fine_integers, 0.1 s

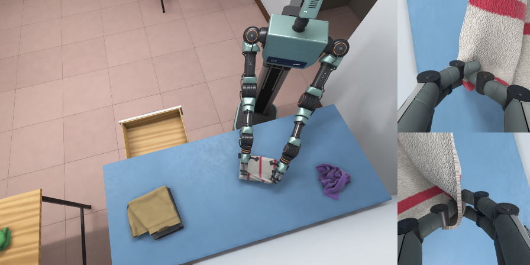R 772 -96 886, 70 16 -70, 72 -19 67, 1, tips 0 -14 143, 12 3 147, -12 5 147. L 777 88 880, 69 -19 -70, -73 -15 -67, 0, tips 0 11 142, 12 11 140, -12 -4 147. Base. Camera 1157 -253 2301, -38 -13 -91, -25 97 -4
77245,-9576,88585,19472,17170,9594,110,0,-1419,14318,1151,290,14722,-1152,512,14679,77675,8834,88021,-19122,17756,-9687,0,0,1054,14218,1151,1134,14030,-1151,-444,14702,0,0,0

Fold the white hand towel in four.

76919,-9616,88522,19454,17171,9593,0,0,992,13083,1152,-2022,13341,-1151,-1606,13462,77365,8868,87842,-19134,17755,-9684,29,0,-876,13175,1152,1910,13421,-1152,1816,13394,-24,3,-1
